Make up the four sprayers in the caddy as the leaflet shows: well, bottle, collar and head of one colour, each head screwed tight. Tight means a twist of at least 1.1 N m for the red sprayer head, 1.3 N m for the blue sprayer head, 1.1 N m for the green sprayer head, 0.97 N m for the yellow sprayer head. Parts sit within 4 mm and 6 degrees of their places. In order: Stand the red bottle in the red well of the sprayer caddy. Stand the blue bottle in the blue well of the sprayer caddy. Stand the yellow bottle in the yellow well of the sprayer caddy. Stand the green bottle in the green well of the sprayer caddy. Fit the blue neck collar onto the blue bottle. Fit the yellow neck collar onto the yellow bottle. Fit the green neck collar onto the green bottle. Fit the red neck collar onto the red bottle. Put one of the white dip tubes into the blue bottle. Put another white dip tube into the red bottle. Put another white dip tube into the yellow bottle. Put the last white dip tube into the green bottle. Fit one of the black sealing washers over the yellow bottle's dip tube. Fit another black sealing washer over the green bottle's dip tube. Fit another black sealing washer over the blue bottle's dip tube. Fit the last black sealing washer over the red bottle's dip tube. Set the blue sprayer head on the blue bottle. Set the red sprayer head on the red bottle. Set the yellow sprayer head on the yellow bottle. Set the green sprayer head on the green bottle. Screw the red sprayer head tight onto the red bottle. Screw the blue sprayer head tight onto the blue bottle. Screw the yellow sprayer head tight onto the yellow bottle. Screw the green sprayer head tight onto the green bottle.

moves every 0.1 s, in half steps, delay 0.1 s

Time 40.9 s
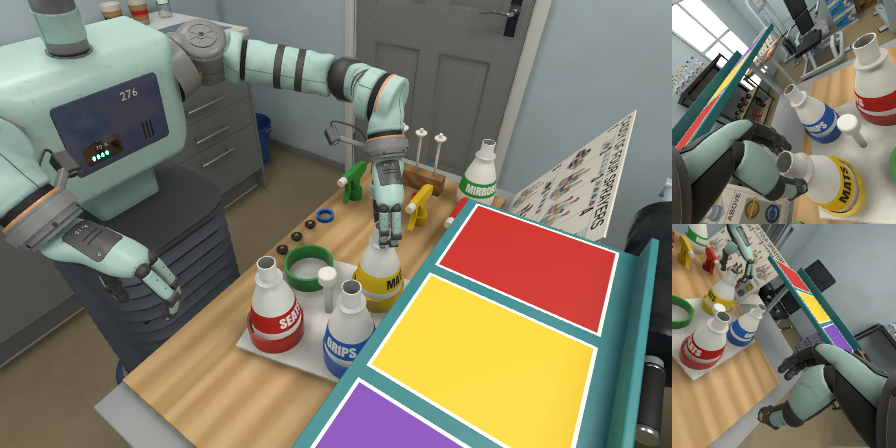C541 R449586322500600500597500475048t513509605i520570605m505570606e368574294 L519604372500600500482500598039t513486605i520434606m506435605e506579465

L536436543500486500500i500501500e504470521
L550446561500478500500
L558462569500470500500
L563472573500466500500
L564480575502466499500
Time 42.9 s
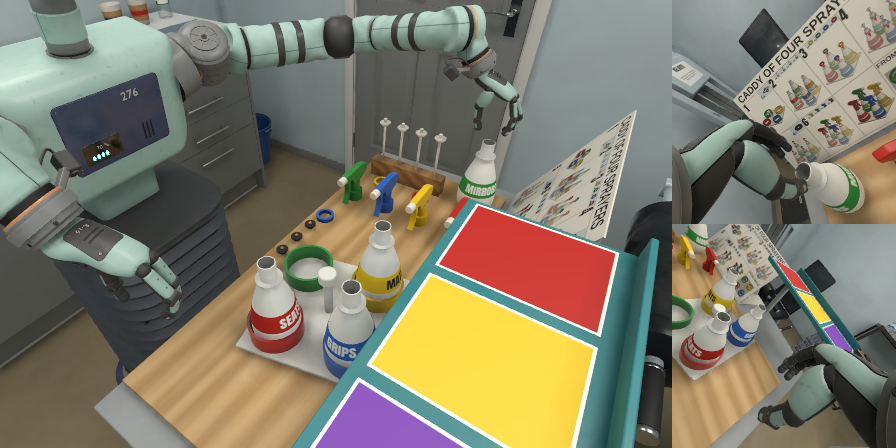C541 R449586322500600500597500475048t513509605i520570605m505570606e368574294 L581597441500600500406500533039t513486605i520435606m506435605e502567495

hold
hold
hold
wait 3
L497502499
L497512499
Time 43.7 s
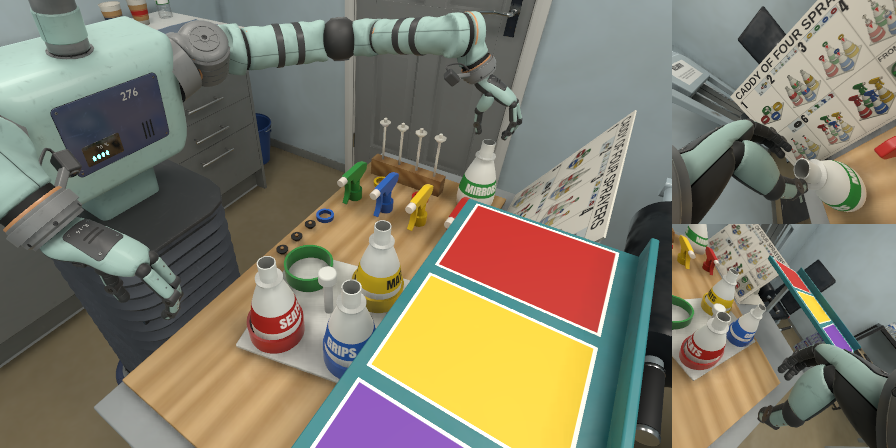C541 R449586322500600500597500475048t513509605i520570605m505570606e368574294 L581600442500600500406500533039t513486605i520435606m506435605e502568495

L497524502
L497532502
L497532499
L497524499
L497512499
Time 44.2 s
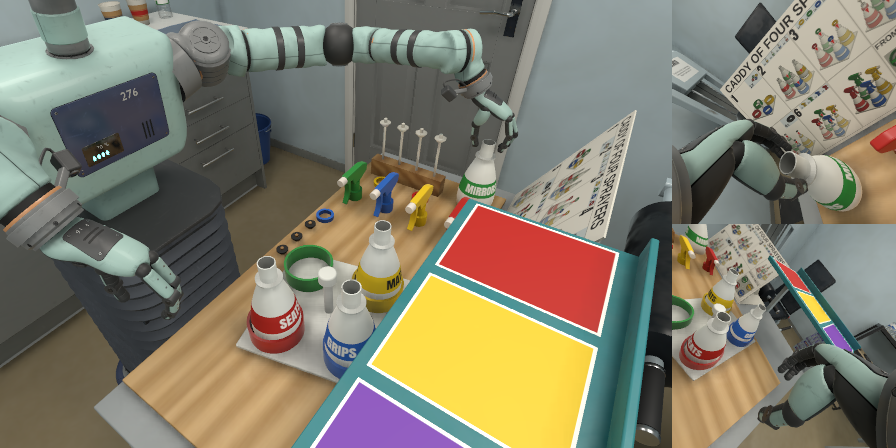C541 R449586322500600500597500475048t513509605i520570605m505570606e368574294 L581608442500600500406500533039t513486605i520435606m506435605e501571495

hold
hold
Lt500497500i500505500m500503500
Lt500495500i500507500m500505500
Lt500495500m500505500
Lt500495500i500507500m500505500
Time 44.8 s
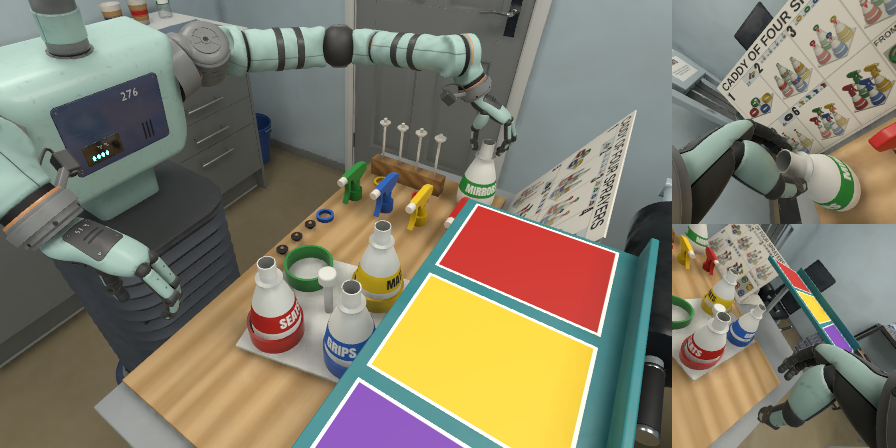C541 R449586322500600500597500475048t513509605i520570605m505570606e368574294 L581609442500600500406500533034t513485605i520439606m506437605e501572495

Lt500495500i500507500m500505500
Lt500495500i500507500m500505500
Lt500499500i500503499m500505500
Lm500505500
Lm500505500
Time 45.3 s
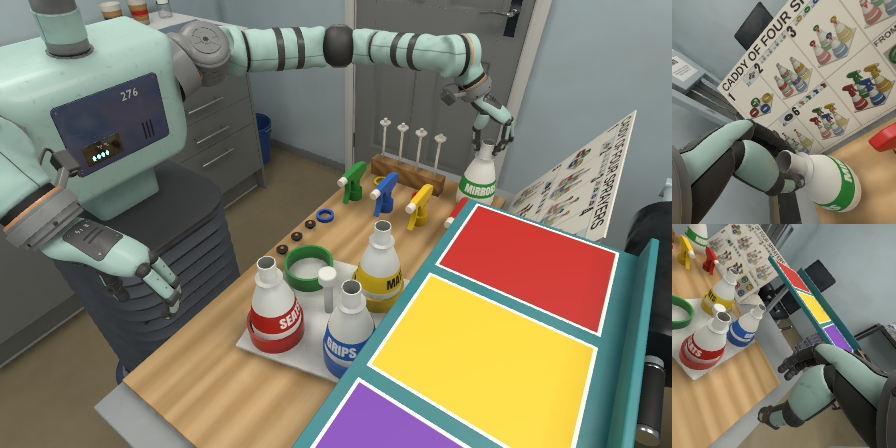C541 R449586322500600500597500475048t513509605i520570605m505570606e368574294 L581609442500600500406500533023t513480605i520446606m506445605e501572495

Lm500505500
Lt500493498i499503499m500501499
Lt501489498i499505499m500502499
Lt501485496i499506498m500503497
L496494501i499507498m499505497
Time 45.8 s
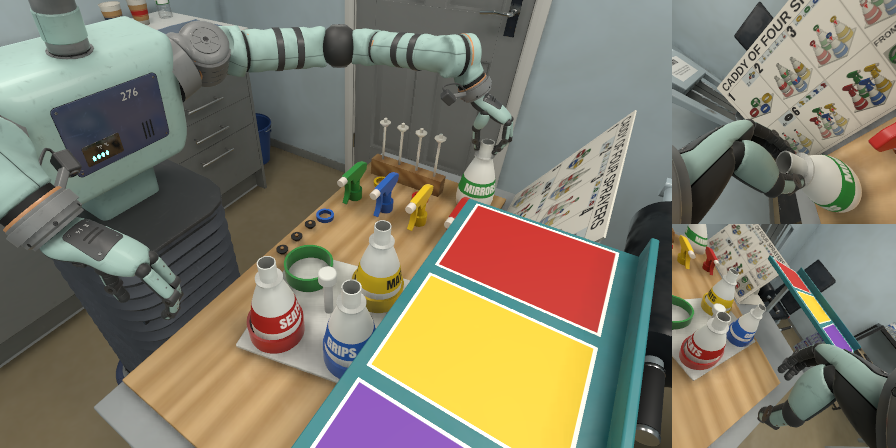C541 R449586322500600500597500475048t513509605i520570605m505570606e368574293 L581609442500600500406500533021t513480605i520446605m506447606e501572495

L497486502t501487497
L498472501
L497446499
L494420499
L482408491
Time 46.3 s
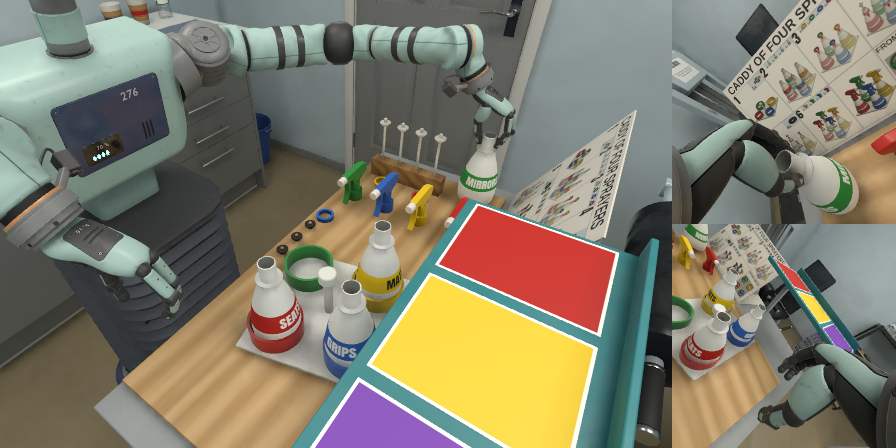C541 R449586322500600500597500475048t513509605i520570605m505570606e368574293 L581603442500600500406500533020t513479604i520446605m505447605e501570495

L463408481
L439426466
L419448453
L409466445
L407478444
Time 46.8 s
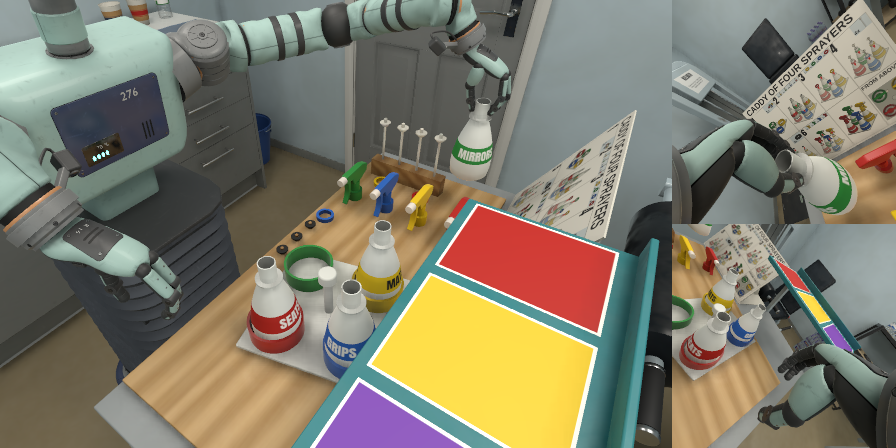C541 R449586322500600500597500475048t513509605i520570605m505570606e368574293 L569583435501600500406501533020t513479604i520446605m505447605e501561497

L405484443
L402490443
L402494443
L404498442
L404500442
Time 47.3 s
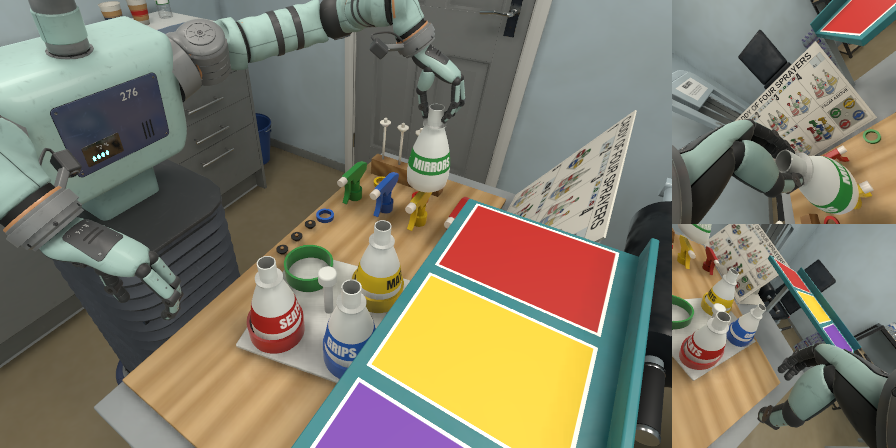C541 R449586322500600500597501475048t513509605i520570605m505570606e368574294 L543579419501600500406501533020t513479604i520446605m505447605e501556496

L404504442
L402506443
L403510444
L405514443
L405516443
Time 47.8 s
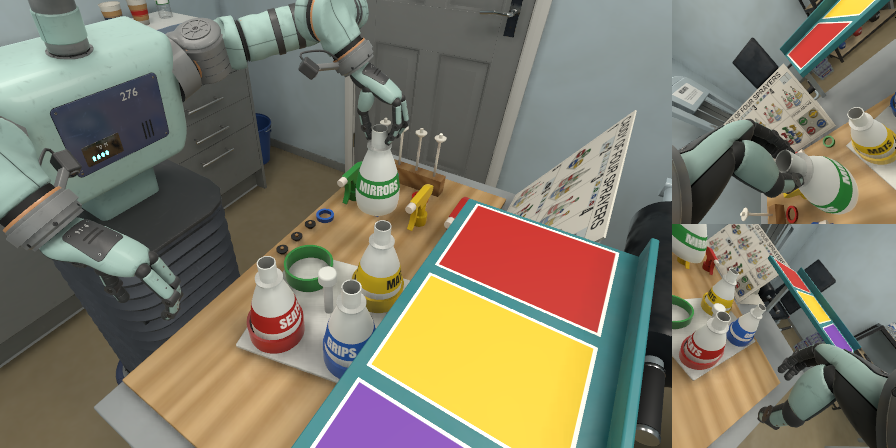C541 R449586322500600500597500475048t513509605i520570605m505570606e368574293 L517581403501600500406501533020t513479604i520446605m505447605e504552484

L407520447
L411526449
L421534454e501502418
L435538464
L460536479
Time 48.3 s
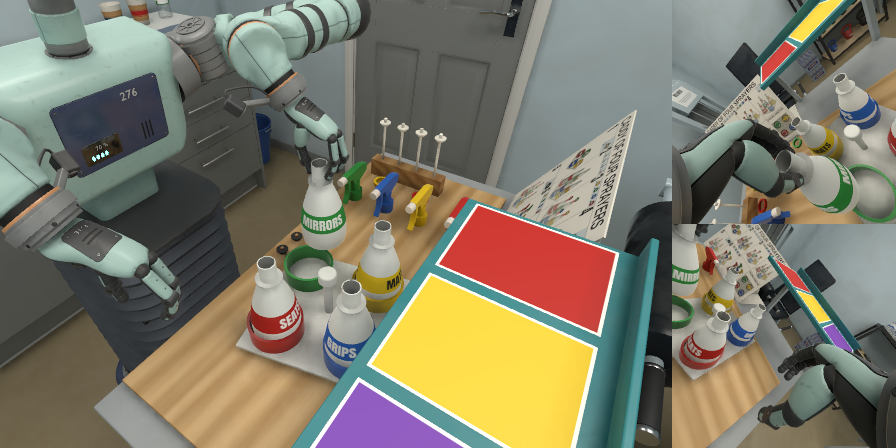C541 R448586322500600500597500475048t513509605i520570605m505570606e368574294 L493589388501600501406500533020t513479604i520446605m505447605e506548462

L481530493
L494516502
Lt500488497i499508498m501504499
hold
L498496501
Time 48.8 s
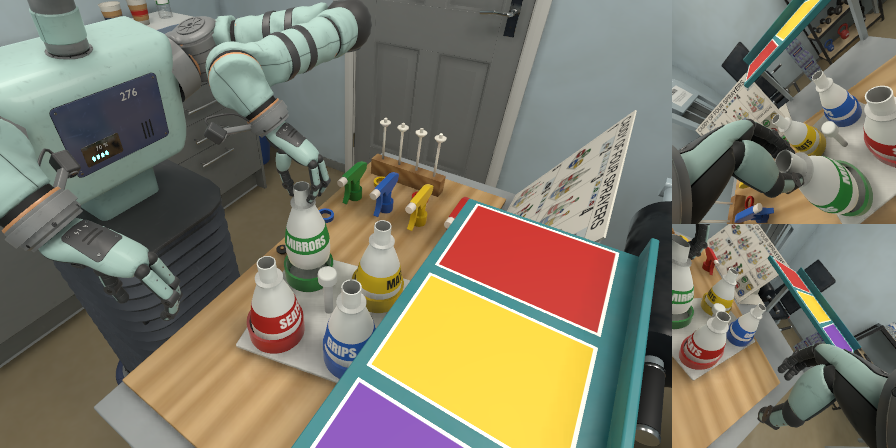C541 R449586322500600500597500475048t513509605i520570605m505570606e368574294 L487596385500600500406500533020t512479604i520446605m505447605e505550455

hold
hold
hold
hold
Lt503488498m499506498
L501498504
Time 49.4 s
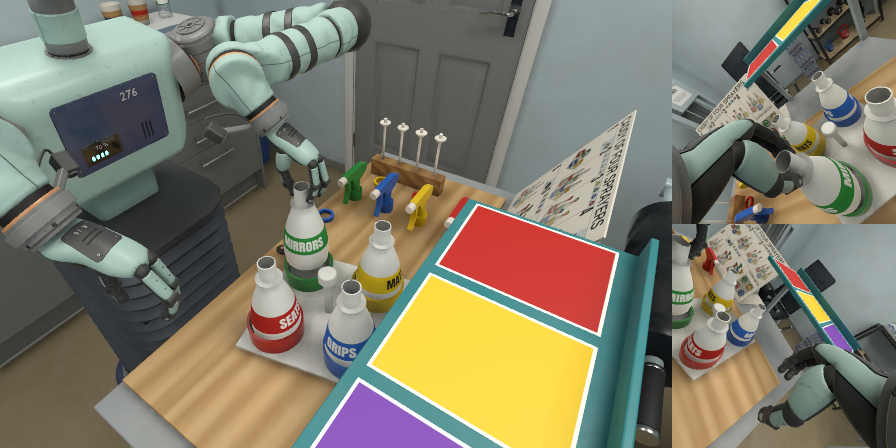C541 R448586322500600500597500475048t513509605i520570605m505570606e368574294 L487596384500600500406500533020t511479604i521446606m506447605e505550455

hold
hold
hold
L502502499
L504510495
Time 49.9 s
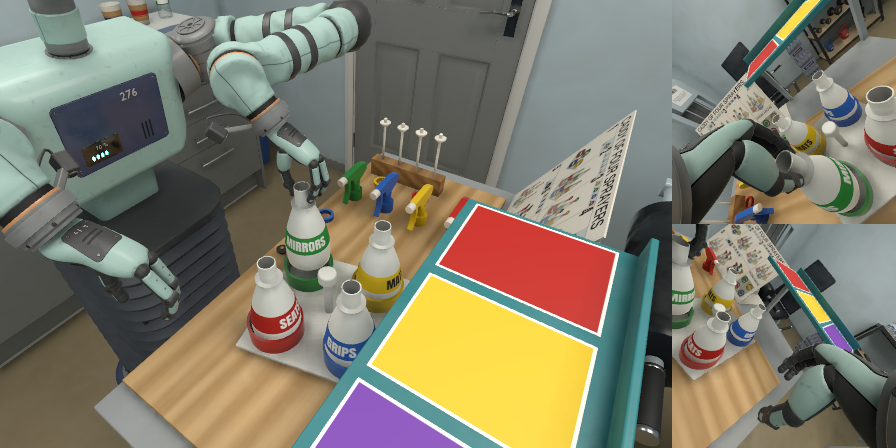C541 R448586322500600500597500475048t513509605i520570605m505570606e368574294 L488596385500600500406500533020t512479605i521447606m505447605e506550456

L502520496
L500528500
L497532502
L498530504
L499520503
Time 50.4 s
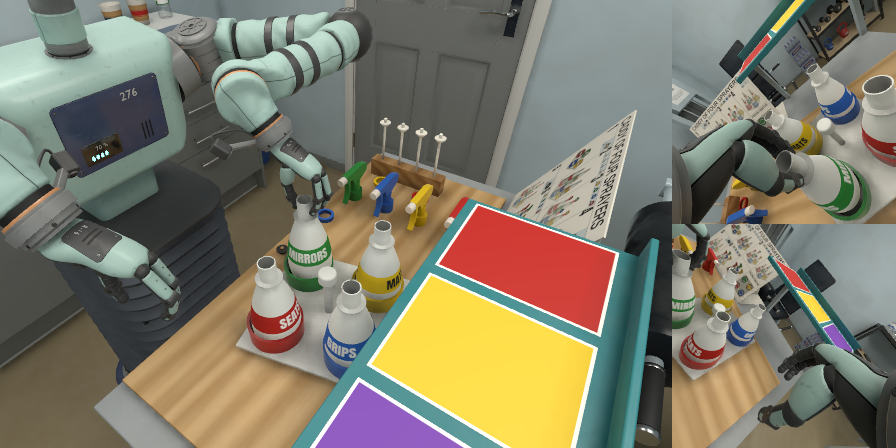C541 R449586322500600500597500475048t513509605i520570605m505570606e368574294 L488603384500600500406500533020t512479605i521447606m505447605e506555455

L499512503e502522499
hold
hold
L498498501
hold
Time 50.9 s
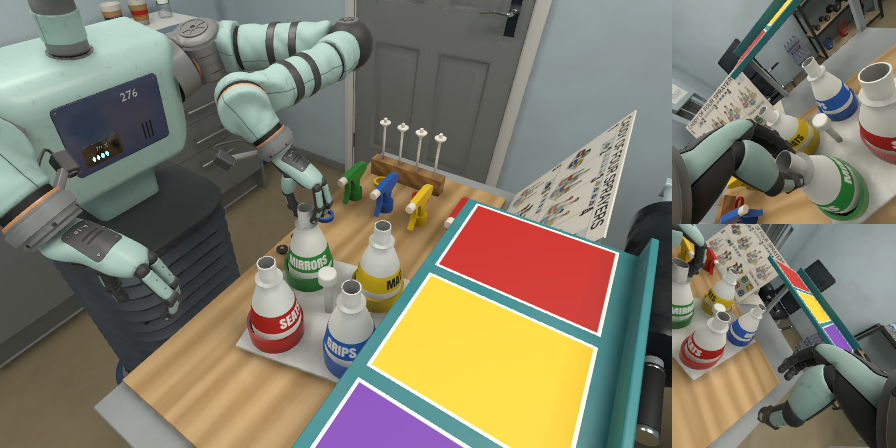C541 R448586322500600500597500475048t513509605i520570605m505570606e368574293 L488606384500600500406500533020t512479605i521447606m505447605e506559455

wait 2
Lt501494499i499504499m500502499
Lt501500500i500501500m500501500
Lt500501500i500499500m500499500
Lt500501500i500498500m500498500
Lt500502500i500497500m500497500
Lt500502500i500497500m500497500
Lt500507500i500491500m500491500
Lt500505500i500491500m500490500
Lm500492500
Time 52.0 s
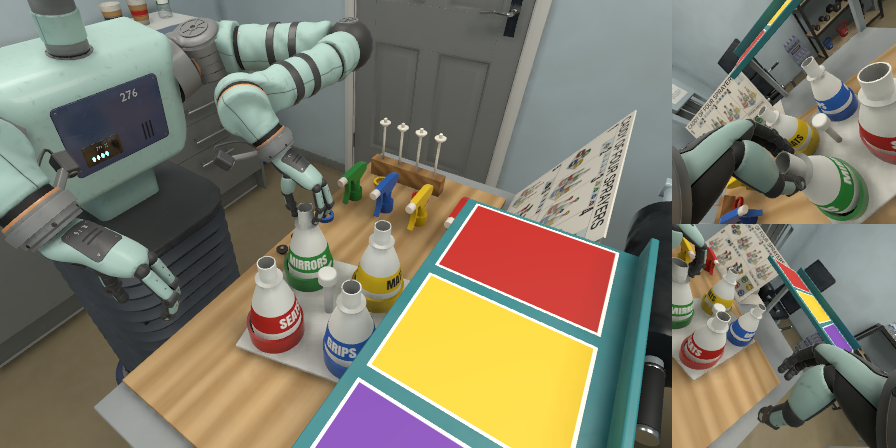C541 R449586322500600500597500475048t513509605i520570605m505570606e368574293 L488606384500600500406500533029t512484605i521442606m505443605e506559454

Lt500501499
Li499499500
hold
R503486508 L498486504
R505468518 L498462504
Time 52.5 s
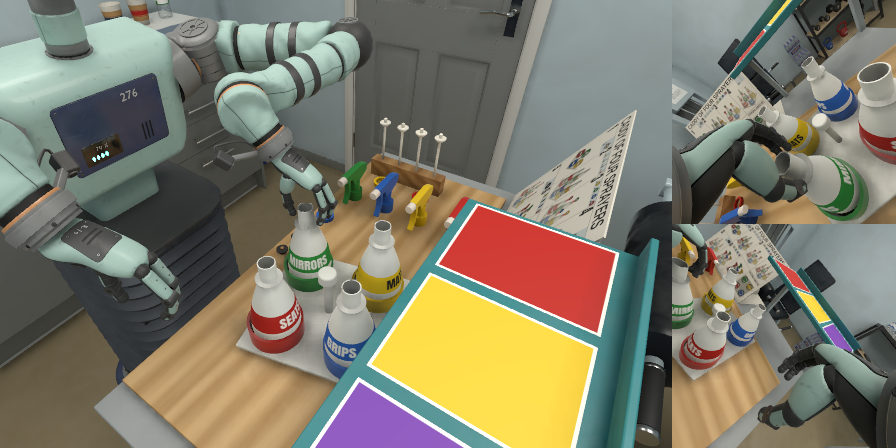C541 R449586322500600500597500475048t513509605i520570605m505570606e368574293 L488606384500600500406500533039t512487604i520435606m505435605e506559454

R513464542 L509446521t500504500i500496499m500496500
R528476575500496500500 L523442549
R540488596500494500500e589482515 L535454575502502499500i500496500m500496500
R541500602500494500500e598490524 L544476591e495508609
R541508602499494498500e595494531 L549496595504504499500
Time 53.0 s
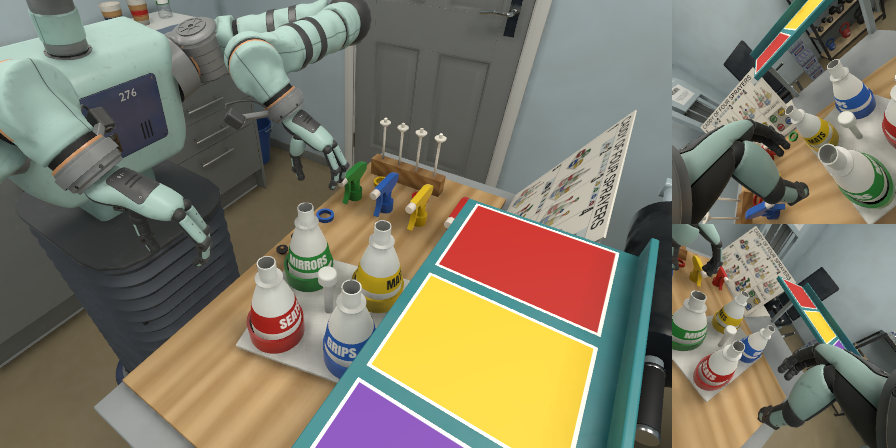C541 R456581339499600500597501477048t513509605i520570605m505570606e383567295 L494594395501600501406500534047t512490604i520431605m505431605e506551467

R539514602499492498500e592496537 L548508593
R536518598502492499500e590502546 L545512593503502498500
R537520595502494499500e585506549 L542518592503502498500
R537524595502494499500e581508557 L543522589503502498500
R537526595502494499500e575514563 L543526589503504498500
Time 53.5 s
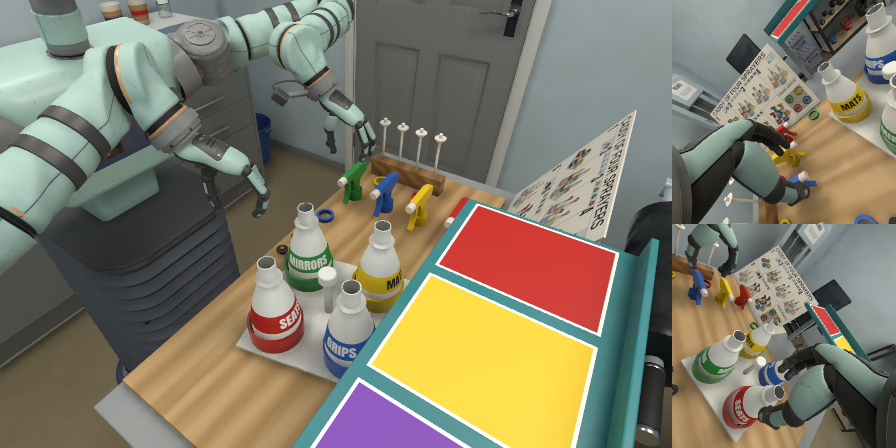C541 R467586367499600499599501483048t513509605i520570605m505570606e408565306 L507598422501600503407500537048t512491604i520430606m505430605e498555500

R536530594502494499500e570520566 L541530588504504499500
R536532594502494499500e564526571 L542534585504502499500
R536534591502492499500e556530573 L541540583503502498500
R535536589501492497500e550532575 L538544583
R534542588501494497500e544538577 L536550577502502499500
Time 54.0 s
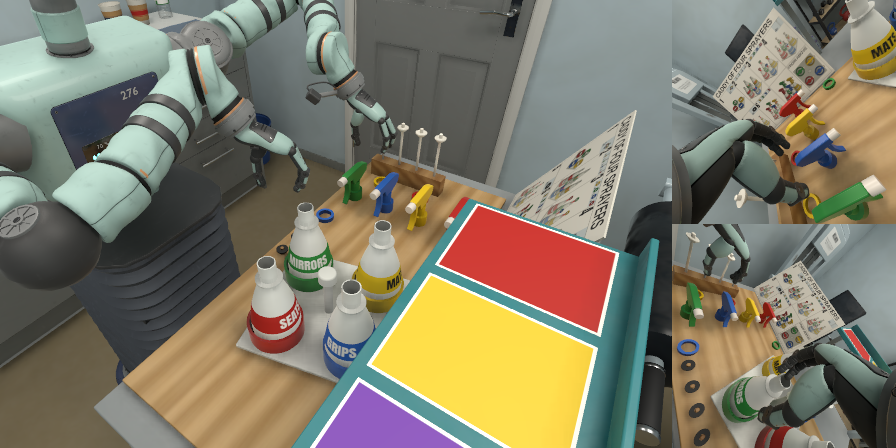C541 R478596393499600499599501489048t513509605i520570605m505570606e428568326 L520609446503600507408500539048t512491604i520430606m505430605e479545521

R534544588503494498500 L535556571502502499500
R533548586503494498500 L527562559502502499500
R534552583502494499500 L518566541
R531558580502494499500 L508558523
R527566573e511516567 L501542509
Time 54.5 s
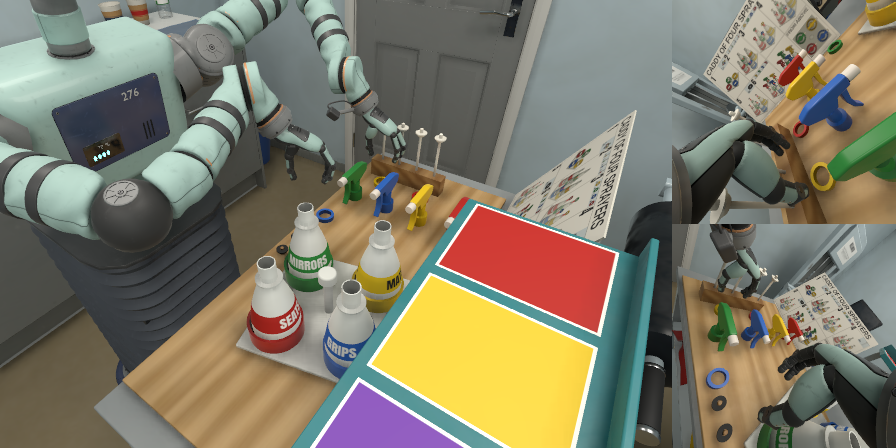C541 R488610418499600499600501495048t513509605i520570605m505570606e437577348 L528626462503600508409500541048t512491604i520430606m505430605e474542523

R522572558502498496500e510492551 L498524501
R515572538e507488536 L496506498
R508562519503498498500e504490521
R503544505e503490512
R500526500e502492506
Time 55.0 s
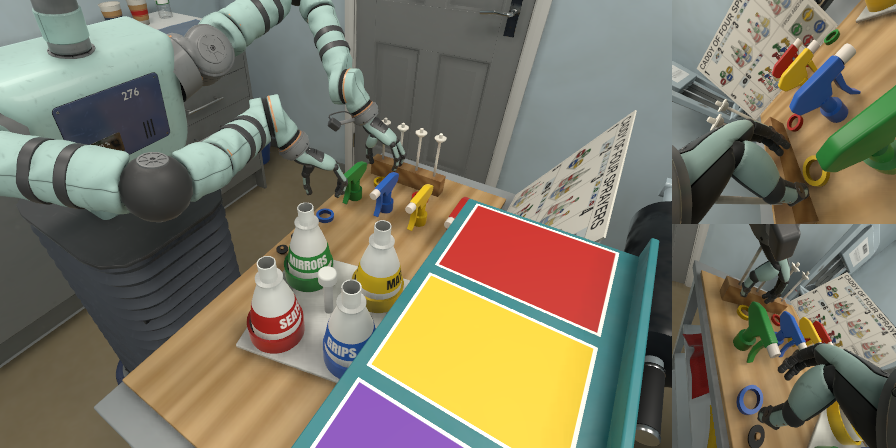C541 R493629430500600499600500497048t513509605i520570605m505570606e440576362 L528631463503600508409500541048t512491604i520430606m505430605e477545523

R497510499
hold
hold
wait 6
L496496498
hold
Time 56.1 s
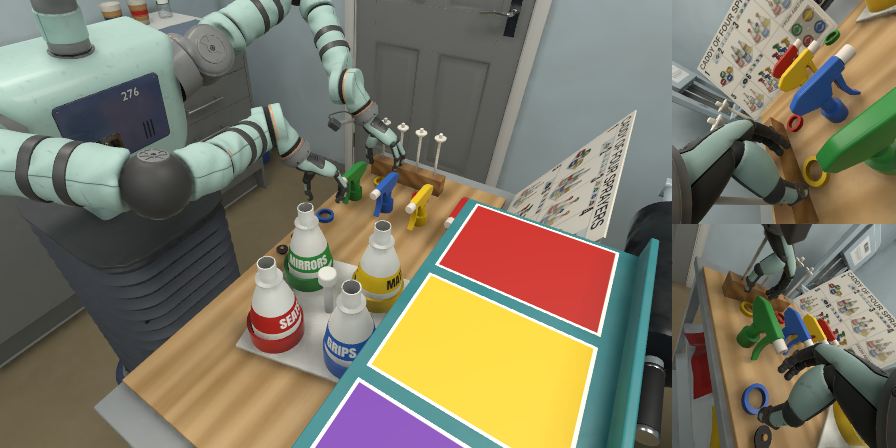C541 R493632430500600500600500497048t513509605i520570605m505570606e440575362 L528631463503600508409500541048t512491604i520430606m505430605e477545523

L496496498
hold
hold
R496504498e501498504
R496516498e502496506
